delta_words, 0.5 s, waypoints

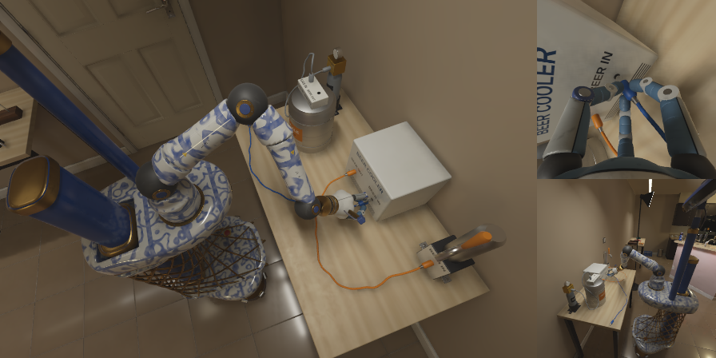R 223 853 361, 76 60 27, -57 80 -18, 13, tips 0 -13 145, 15 5 146, -14 6 145. Base. Camera 1760, -10 87 48, 99 11 0

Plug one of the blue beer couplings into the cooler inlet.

R right 7 away 2 close 13t500503499i487497494m513497493 B500500500
